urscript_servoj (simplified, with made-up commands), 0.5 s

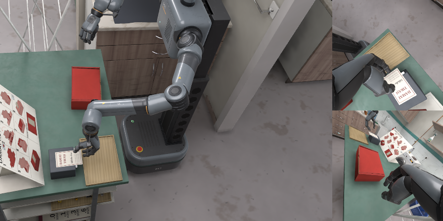R joints 19 84 -46 136 50 -34 22, 469 -173 174, 6 7 -100, 70 71 9, 16, tips 17 30 124, 25 63 125, 6 63 125, -14 63 121. L joints 52 79 -70 86 90 -66 -162, 600 481 135, 64 -1 -77, 77 0 64, 34, tips 17 -22 124, 26 -72 125, 6 -72 125, -15 -72 121. Torso joints 801. Base. Camera 714 1263 1580, -31 -52 -79, -95 25 20
right: servoj([0.3259, 1.4656, -0.8015, 2.3706, 0.8793, -0.5880, 0.3837])
right: rq_move(213)
right: set_thumb([0.017, 0.030, 0.124])
right: set_index([0.025, 0.063, 0.125])
right: set_middle([0.006, 0.063, 0.125])
right: set_ring([-0.014, 0.063, 0.121])
left: servoj([0.9142, 1.3780, -1.2255, 1.5029, 1.5708, -1.1530, -2.8270])
left: rq_move(166)
left: set_thumb([0.017, -0.022, 0.124])
left: set_index([0.026, -0.072, 0.125])
left: set_middle([0.006, -0.072, 0.125])
left: set_ring([-0.015, -0.072, 0.121])
set_torso([0.801])
set_base([0.000, 0.000, 0.0000])

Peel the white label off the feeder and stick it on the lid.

right: servoj([0.3248, 1.4664, -0.8009, 2.3726, 0.8774, -0.5885, 0.3853])
right: rq_move(212)
right: set_middle([0.006, 0.064, 0.124])
left: servoj([0.8792, 1.3347, -1.2392, 1.4763, 1.5388, -1.1047, -2.8243])
left: rq_move(167)
left: set_ring([-0.015, -0.073, 0.121])
set_base([0.000, 0.000, -0.0001])
